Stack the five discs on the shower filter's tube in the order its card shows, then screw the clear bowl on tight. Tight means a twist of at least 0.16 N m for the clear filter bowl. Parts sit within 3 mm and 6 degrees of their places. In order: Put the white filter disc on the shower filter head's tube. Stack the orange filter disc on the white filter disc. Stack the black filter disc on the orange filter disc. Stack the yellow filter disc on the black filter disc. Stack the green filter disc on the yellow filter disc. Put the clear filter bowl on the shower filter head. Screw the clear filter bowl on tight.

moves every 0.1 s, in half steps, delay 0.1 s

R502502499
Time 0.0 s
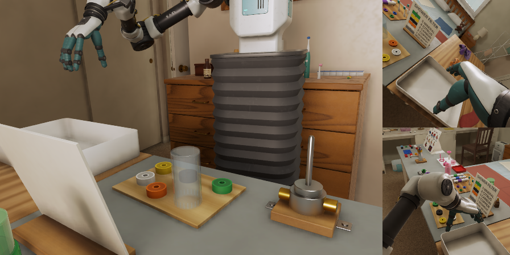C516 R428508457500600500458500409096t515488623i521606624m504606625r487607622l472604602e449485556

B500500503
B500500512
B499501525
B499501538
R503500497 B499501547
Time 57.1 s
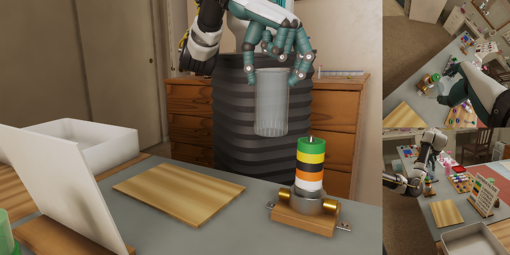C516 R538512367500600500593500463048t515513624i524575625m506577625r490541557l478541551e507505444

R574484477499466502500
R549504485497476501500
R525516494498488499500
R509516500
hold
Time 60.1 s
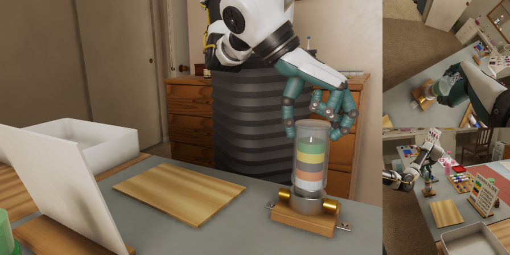C516 R551535363500600500598500482048t515513624i524575625m506577625r490542556l478542551e524504441

R501506503
R501510503
R501512503
R502512501
R502512501
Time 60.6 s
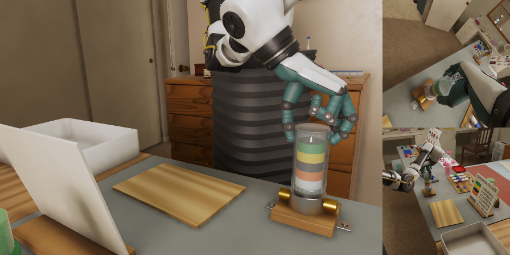C516 R551537363500600500598500482048t515513624i524575625m506577625r490542556l478542551e524504441

R501500503
hold
hold
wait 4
R502500501500502500500
R504500502500520500500
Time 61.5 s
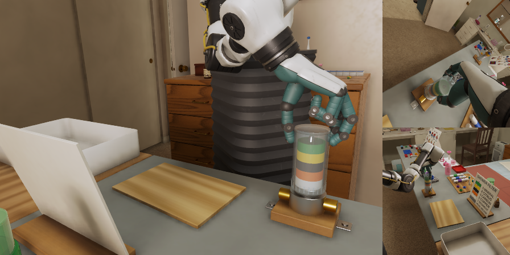C516 R551537363500600500598500482048t515513625i524575625m506576625r490542556l478542551e524505441

R504500502500542500500
R502502501500570500500
R502502501500592500500
R501502503499602502500
R501502503499602502500
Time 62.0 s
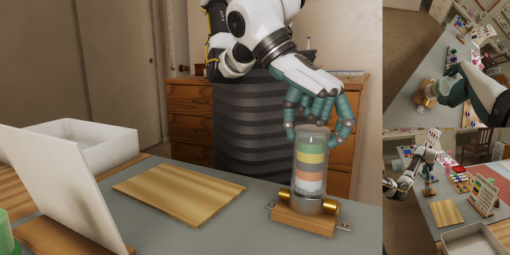C516 R551537362500600500574500433048t514513624i524575626m506577625r490542556l478542551e525513450

R503502503500602500500
R502500505500602500500
R502502505502604501500
R502502505501604503500t504524496i497486497m501486496r499501499
R502502505501602503500
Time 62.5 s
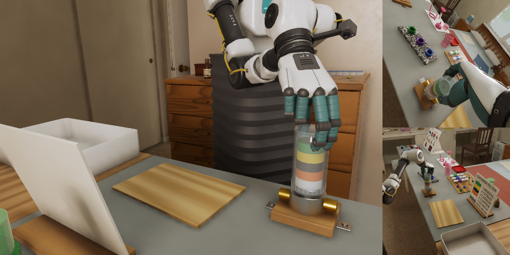C516 R551538362501600500490500401048t513514624i524576626m506578626r490542556l478542551e542519460

R504502506502602501500
R504500506502604501500
R506500507504604502500
R506500505502604501500
R506500505502598501500
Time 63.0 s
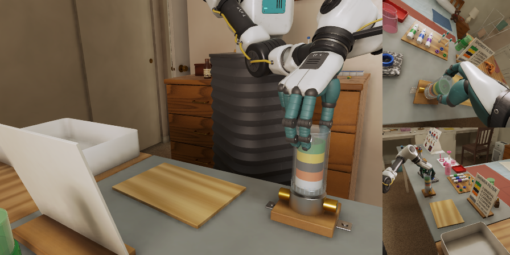C516 R550538362500600500414500448048t516515625i524577626m507578626r490543556l478542550e554509454

R506500507502562501500
hold
hold
hold
R501500503500500500500
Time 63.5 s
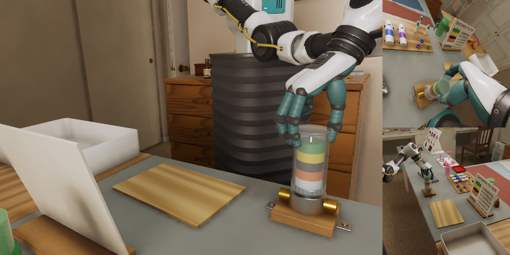C516 R550538362499600499401499483048t516514625i524577626m507578626r490543556l478542550e557498445

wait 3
R501500503500500500500
hold
Rt500523495
hold
Rt500517497i499489498m500490497
R506500505503498499500t500505500i500497500m500497500
R508500506t500499500i500502500m500502500
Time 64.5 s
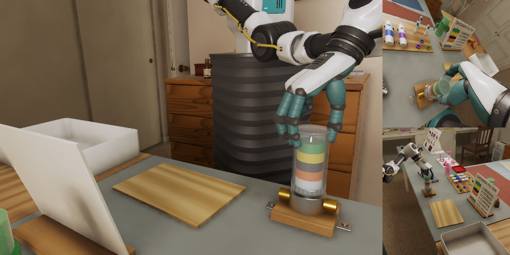C516 R550538362500600499401499483049t516513624i524577625m507578625r490543556l478542550e556499445

R508502506503498499500t500497500i499504500m500504500
R506502505502494501500t500495500i499505500m500505500r500500501
R505502504500476500500t499493500i499507500m500507500r500499502l500499501
R503502503500454500500t499496500i500506500r500498506l501498505
R501502503500426500500r500499504l501497505
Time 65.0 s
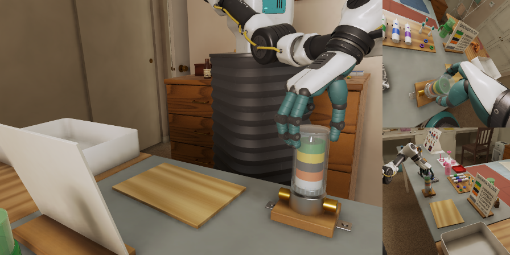C516 R551538363500600500404500471063t516508625i523585626m507586626r490542557l478541551e557500446

R499500502500404500500i500500499m499500500r500499506l501499506
R499502502500392500500i500499500r500499505
R499500502500392500500t500501500m500498500l500500504
R501500503500392500500r500500502l500500502
R499500502498392499500r500500501
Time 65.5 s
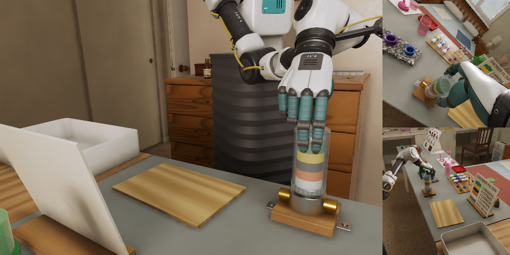C516 R551538363500600501461501408064t515507625i523587626m506586626r490540565l478539559e551515459

R499502502498392499500
R500500500500390500500
R502500501500392500500
R502500501500392500500
R501502503501392498500
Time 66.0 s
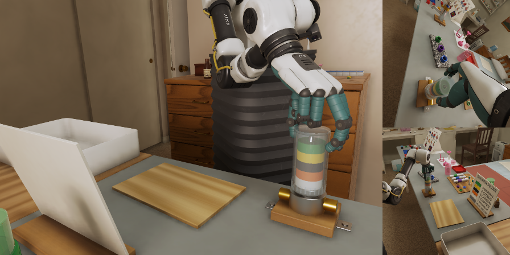C516 R551538363499600500555500416063t515508625i523587626m507586626r490540566l478539559e532518457

R499500502501392498500
R499500502503392499500
R500500500502396501500
R502498501501414498500
R501500503501432498500
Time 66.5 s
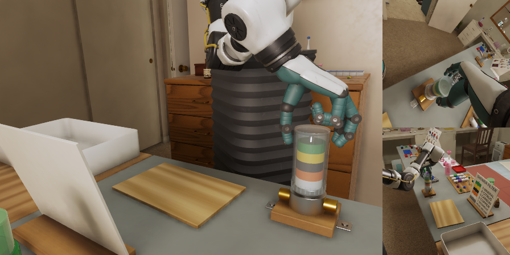C516 R551538363499600500600501495063t515508625i523587626m507586626r490540566l478539559e524503440

R501500503500444500500
R501500503499452502500
R501498503500472500500
R501500503500490500500
hold
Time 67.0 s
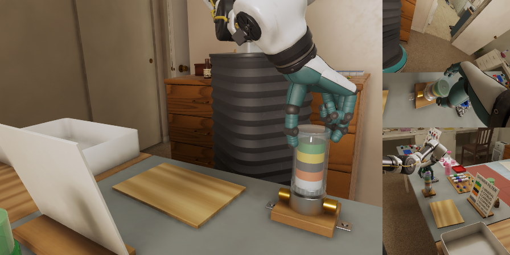C516 R551538363500600500594500534063t515508625i523587626m507586626r490540566l478539559e530486429

hold
Rt500502500i500499500m500497500
Rt500504500i500496500m500495500
Rm500495500
R501500503500504500500t499500500i500496500m500495500
R502500501500522500500i500496500m500494500
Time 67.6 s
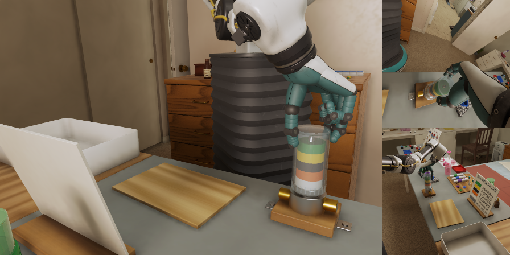C516 R551538363500600500594500534058t516509625i523583626m507582626r490540566l478539559e530485429

R502502501500542500500i500496500m500494500
R501502503500562500500i500495500m500494500
R500500504500576500500i500495500m500499500
R500500504500588500500i500495500
R501502503500598500500i500494500
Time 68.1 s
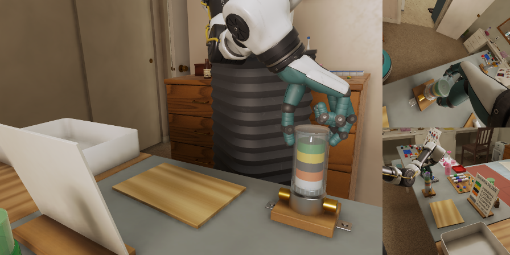C516 R551538363500600500600500493053t514508625i523577626m507576626r490540566l478539559e525501439

R502502501500604500500t501504500i500497500m499496499
R500500500499608502500t501513499i499494499m499491498r500500498l501500498
R499500502499608502500t502521497i499490497m499487496r500500497
R499502502500608500500t501522497i499488497m500486496l501501497
R501500503500610500500t501520497r500500497
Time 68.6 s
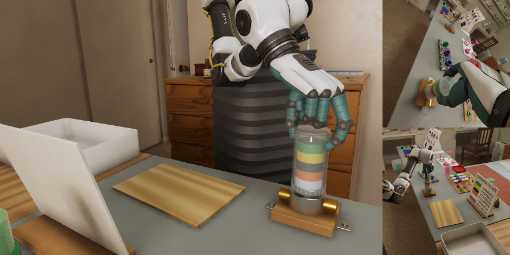C516 R551538362500600500554500416048t515513624i524575626m506577626r490540564l479539558e530517455

R500500504501610503500m500485496r500500497l501500498
R502500505501608503500l500500498
R502500505501606503500r500500497l500500498
R501500507502608501500
R503500508502610501500i498487497r500501497l500501498
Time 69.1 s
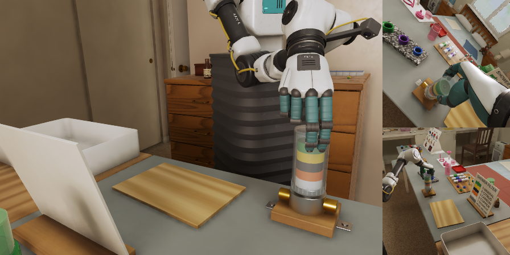C516 R551538362500600500461500408048t516514624i525576625m507578626r490540560l479540554e549516460

R506500507502608501500
R506500507502606501500
R505498509502588501500t499518497r500501498l500501498
R505498509504550500500
hold
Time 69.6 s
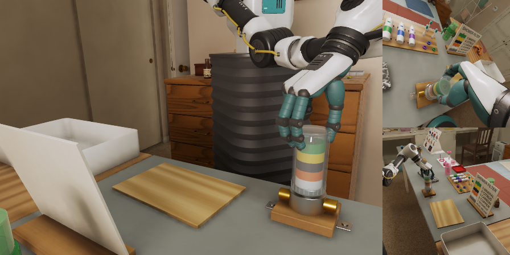C516 R550538362500600499403499476048t517514624i525576625m507578626r490541557l478541552e556501447

R507498508503502499500t498519497i498487498r500502499
hold
R503500503500500500500
hold
hold
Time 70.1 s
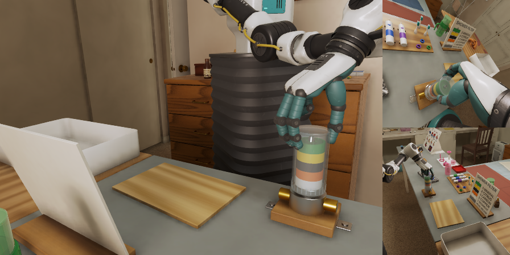C516 R550538362500600498401499483048t516513624i524575625m507577626r490543555l478542551e556498445

hold
R501500503500500500500
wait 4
R501500503500500500500
hold
hold
hold
R506500507502498501500t499514499i499493499m500491498
R511500509504498500500t500503500i500498500m500498500
R511500509504498500500t500498500i500501500m500501500
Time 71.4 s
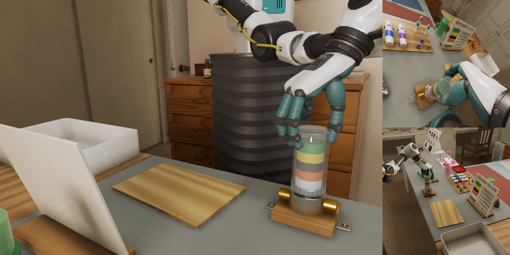C516 R550538362500600498401500483048t516512624i524574626m507576626r490543555l478542551e556498445

R509500509503494499500t499496500i500502500m500503500
R507502508500478500500t499492499i499507499m500507499r500499501l500500501
R506502505500456500500t499494500i499509499m499508499r500498504l500498504
R504502502500428500500t499498500i498508499m499507499l500499503
R502502501500404500500m499502500r500498506l500499504
